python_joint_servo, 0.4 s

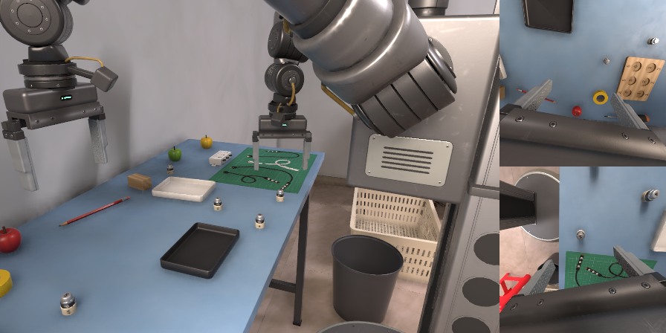R joints 132 -11 -122 130 -35 10 -72, 319 -15 85, 0 0 -100, 90 44 0, 110. L joints -41 138 37 101 -68 31 138, 507 414 192, 0 0 -100, 0 100 0, 110. Torso joints 594. Base. Camera 58 728 370, 40 -85 -35, -91 -42 0
right.servo_j([2.298, -0.186, -2.133, 2.275, -0.617, 0.176, -1.262])
right.gripper.move(0.110)
left.servo_j([-0.712, 2.408, 0.643, 1.757, -1.190, 0.538, 2.408])
left.gripper.move(0.110)
torso.move(0.594)
base.move(0.000, 0.000, 0.000)

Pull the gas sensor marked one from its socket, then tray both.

right.servo_j([2.276, -0.181, -2.123, 2.281, -0.636, 0.156, -1.239])
left.servo_j([-0.711, 2.409, 0.643, 1.755, -1.191, 0.540, 2.406])
torso.move(0.593)
